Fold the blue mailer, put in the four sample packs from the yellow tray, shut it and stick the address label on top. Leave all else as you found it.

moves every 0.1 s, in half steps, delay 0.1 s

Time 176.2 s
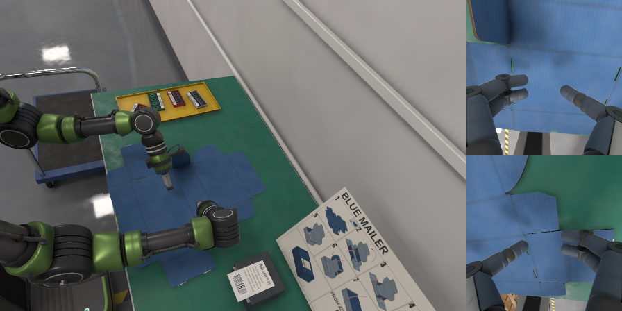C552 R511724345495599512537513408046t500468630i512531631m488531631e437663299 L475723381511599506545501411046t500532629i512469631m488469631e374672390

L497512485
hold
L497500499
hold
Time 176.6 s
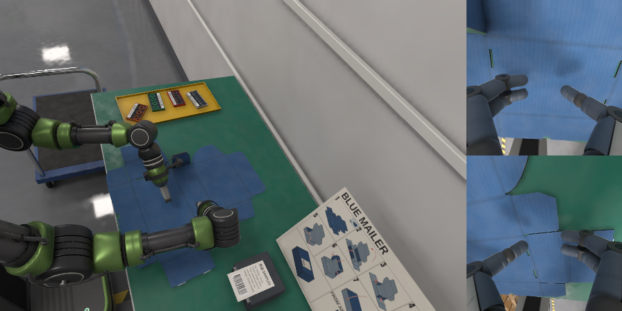C552 R511724345495599512537513408046t500468630i512531631m488531631e437663299 L475724379512599506545500410046t500532629i512469631m488469631e373673389

hold
R522498507500490500500
R539498512500484500500
R541498514500484500500
R524498508
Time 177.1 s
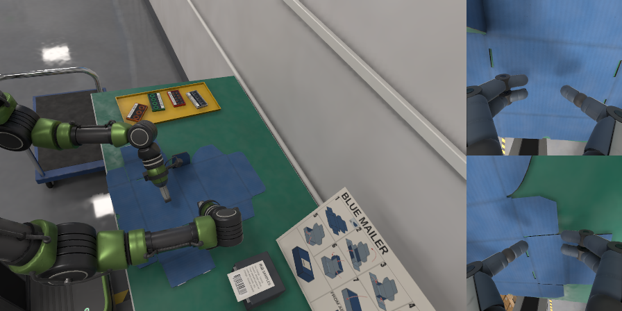C552 R515724346495599512542513410046t500468630i512531631m488531631e444659301 L475724379512599506545500410046t500532629i512469631m488469631e373673389

hold
R500496500499498498500
R497496499
hold
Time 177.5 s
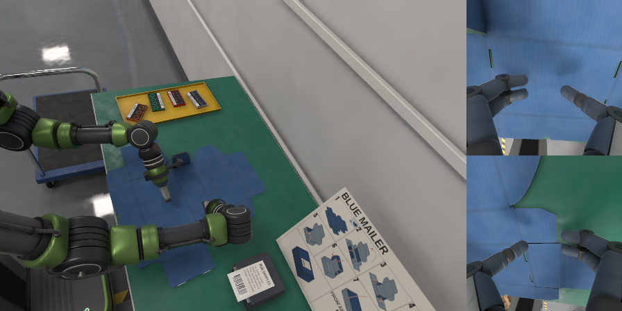C552 R517724347494599511544513411046t500468630i512531631m488531631e446658301 L475724379512599506545500410046t500532629i512469631m488469631e373673389

hold
hold
hold
R496498501 L497498502 B500498502
